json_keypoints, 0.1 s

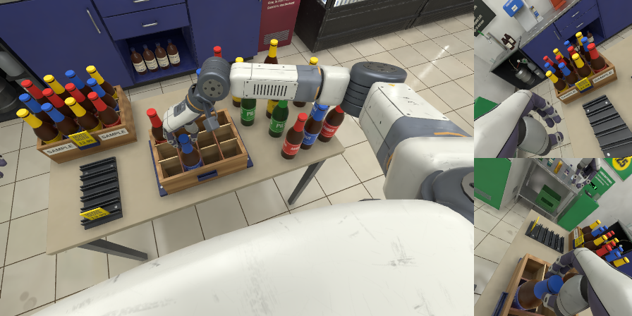R 492 -5 223, 0 0 -100, 21 98 0, 20, tips 16 28 124, 24 63 125, 6 63 125, -10 43 56, -22 42 51. L 502 399 313, 0 0 -100, -98 -18 0, 13, tips 15 -33 125, 24 -61 126, 7 -61 126, -10 -40 66, -21 -39 59. Base. Head -20 61. Camera 113 -23 745, 46 -17 -87, -35 -94 0
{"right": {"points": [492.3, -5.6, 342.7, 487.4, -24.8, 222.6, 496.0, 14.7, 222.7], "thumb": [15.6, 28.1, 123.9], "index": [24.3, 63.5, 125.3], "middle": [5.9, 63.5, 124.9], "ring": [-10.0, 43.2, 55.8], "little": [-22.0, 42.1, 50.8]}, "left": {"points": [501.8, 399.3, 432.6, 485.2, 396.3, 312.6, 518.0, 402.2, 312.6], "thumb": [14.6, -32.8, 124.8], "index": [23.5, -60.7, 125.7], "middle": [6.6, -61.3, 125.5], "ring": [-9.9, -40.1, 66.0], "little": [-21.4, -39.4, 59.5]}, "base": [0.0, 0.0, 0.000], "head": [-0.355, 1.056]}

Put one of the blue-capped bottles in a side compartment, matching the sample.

{"right": {"points": [492.1, -5.7, 334.7, 488.8, -18.2, 214.6, 494.6, 8.2, 214.7], "thumb": [15.6, 27.1, 123.9], "index": [24.3, 62.5, 125.3], "middle": [5.9, 62.5, 124.9], "ring": [-10.1, 43.5, 55.7], "little": [-21.6, 42.1, 50.7]}, "left": {"points": [501.0, 399.5, 433.1, 484.6, 396.5, 313.1, 517.3, 402.3, 313.1], "thumb": [14.8, -33.5, 124.8], "index": [23.2, -59.9, 125.7], "middle": [6.6, -60.8, 125.5], "little": [-21.0, -39.5, 59.3]}, "base": [-0.2, 0.0, 0.000]}
